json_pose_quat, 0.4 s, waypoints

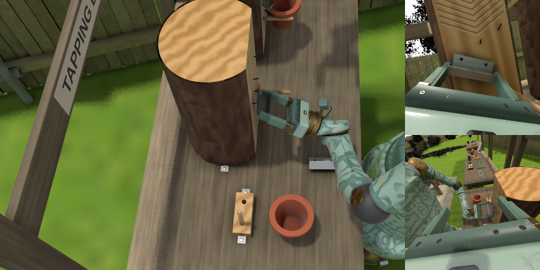R 464 -96 532, -17 91 -37, 98 20 5, 110. L 514 125 219, 93 -2 36, 14 -89 -42, 95. Base. Camera 320 789 1384, 25 -41 -88, -95 -28 -14
{"right": {"position": [0.464, -0.096, 0.532], "rotation": [0.422, -0.512, -0.651, -0.368], "gripper": 0.110}, "left": {"position": [0.514, 0.125, 0.219], "rotation": [0.184, -0.548, 0.138, -0.804], "gripper": 0.095}, "base": [0.000, 0.000, 0.000]}

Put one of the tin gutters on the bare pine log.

{"left": {"position": [0.524, 0.127, 0.214], "rotation": [0.185, -0.544, 0.138, -0.806], "gripper": 0.085}}
